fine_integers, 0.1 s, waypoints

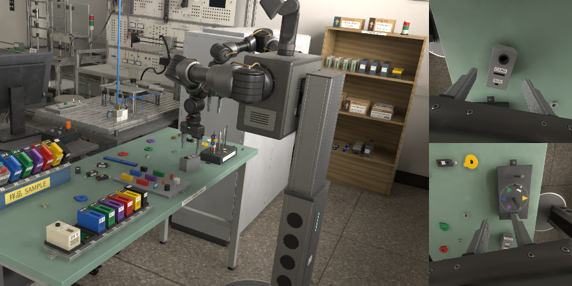R 504 -321 243, 0 0 -100, -97 -24 0, 39. L 474 -84 102, 0 0 -100, 98 -19 0, 82. Base. Camera -517 1531 761, 45 -84 -31, -86 -50 9
50357,-32134,24254,24689,-19385,-20,3859,47353,-8385,10200,24195,20028,-20,8164,0,0,0

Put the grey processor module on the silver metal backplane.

50382,-32113,24239,24712,-19385,30,3859,47308,-8401,6071,24201,20026,-25,6564,-3,0,1
